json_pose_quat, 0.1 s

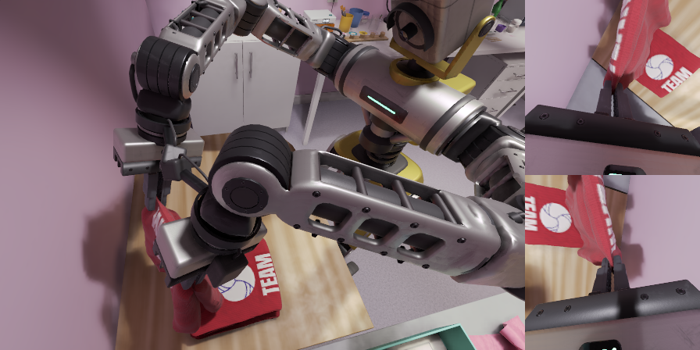R 610 -53 1108, 40 13 -91, 92 -1 40, 7. L 612 89 1107, 39 -9 -92, -92 1 -40, 6. Base. Camera 605 215 1455, -39 -49 -78, -82 57 5
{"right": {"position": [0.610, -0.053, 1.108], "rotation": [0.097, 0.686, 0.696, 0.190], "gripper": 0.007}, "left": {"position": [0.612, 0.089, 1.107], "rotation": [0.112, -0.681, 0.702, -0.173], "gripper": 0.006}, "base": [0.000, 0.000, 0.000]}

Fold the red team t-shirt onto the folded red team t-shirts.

{"right": {"position": [0.617, -0.051, 1.107], "rotation": [0.122, 0.723, 0.651, 0.195], "gripper": 0.005}, "left": {"position": [0.635, 0.091, 1.106], "rotation": [0.114, -0.634, 0.739, -0.196], "gripper": 0.005}}
